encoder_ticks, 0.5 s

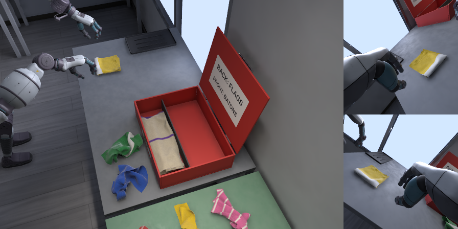R joints 50 65 -27 124 32 -53 44, 705 -312 124, 33 6 -94, 93 14 34, 38, tips 21 29 153, 30 87 154, 6 87 154. L joints 129 35 -116 107 42 -43 75, 788 4 123, 16 -6 -99, -89 42 -17, 29, tips 21 -33 153, 30 -83 154, 6 -83 154. Torso joints 411. Base. Camera 756 -1591 1254, 20 59 -78, 95 -32 0
2614,2783,1737,3461,2418,1441,2545,38,21,29,153,30,87,154,6,87,154,3513,2447,730,3268,2529,1555,2897,29,21,-33,153,30,-83,154,6,-83,154,411,0,0,2048

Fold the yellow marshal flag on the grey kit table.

2791,2588,1630,3397,2436,1157,2526,40,21,28,153,30,88,154,6,88,154,3513,2447,730,3267,2529,1556,2897,29,21,-33,153,30,-83,154,6,-83,154,411,0,0,2048
